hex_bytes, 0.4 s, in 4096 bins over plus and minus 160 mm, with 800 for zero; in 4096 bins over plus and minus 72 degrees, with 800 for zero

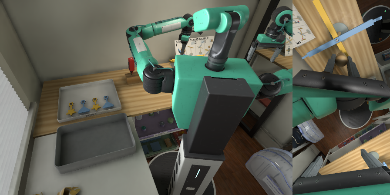R 610 422 805, 0 100 0, -100 0 9, 110. L 282 556 1160, -1 100 0, -32 -1 -95, 32. Base. Camera 890, 1 66 75, 100 -2 0

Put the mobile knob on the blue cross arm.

8027FB8018008008000009CA70A8A18027FD821CBC800800800
